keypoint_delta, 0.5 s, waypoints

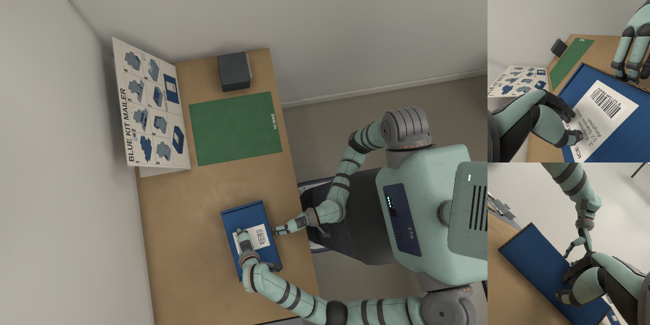R 143 1165 -59, -64 74 -19, -71 -67 -21, 16, tips 13 25 105, 18 53 105, 3 53 105. L 19 1122 -89, -11 99 -3, 29 0 -96, 22, tips 11 -21 104, 18 -56 105, 4 -56 105. Base. Camera 1209, 2 99 16, 100 -2 0

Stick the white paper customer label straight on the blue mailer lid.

R500500500503504501497498499t500500500i500500500m500501500 L555507521503499495500500504t502497500i501495502m500500500 B500500500
